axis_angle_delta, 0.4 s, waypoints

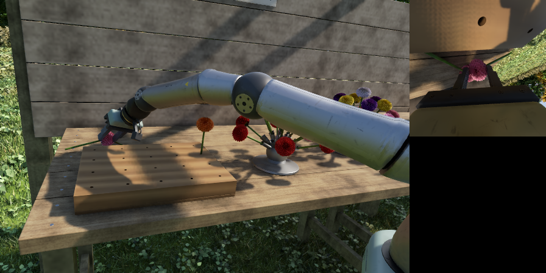R 925 -37 42, 72 9 -69, 19 93 31, 42. Base. Camera 205 537 349, 49 -82 -30, -84 -53 8

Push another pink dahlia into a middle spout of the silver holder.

position: 0.0 0.0 3.2; rotation: 0.59 -0.06 0.80 0.5; gripper: 3.9
base: 0.0 0.0 0.0
